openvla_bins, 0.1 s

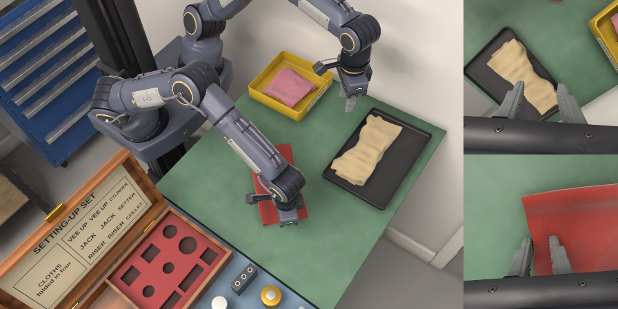R 147 172 1166, 9 47 88, -13 -87 48, 23. L 305 -144 1107, 10 55 83, -12 -82 56, 43. Camera 1091, -10 -55 -83

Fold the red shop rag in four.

128 128 129 130 128 128 45 128 128 128 128 128 128 101
